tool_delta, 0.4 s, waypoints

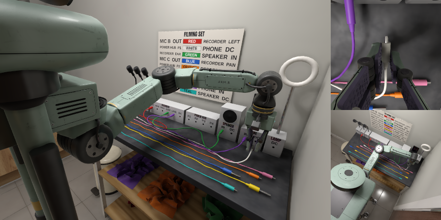R 345 343 517, 7 99 7, 78 -1 -63, 11. Base. Camera 1252, 1 37 93, 100 -3 0

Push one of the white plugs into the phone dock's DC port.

R502497504500500499489 B500500500
